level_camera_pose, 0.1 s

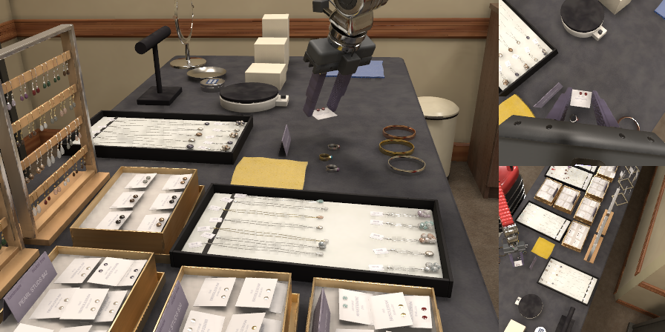R 139 378 1070, -19 90 38, 90 0 44, 49. Camera 1210, -1 43 90, 100 3 0
R535595518481590538590500544049

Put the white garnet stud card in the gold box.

R534593517481590538590500544049
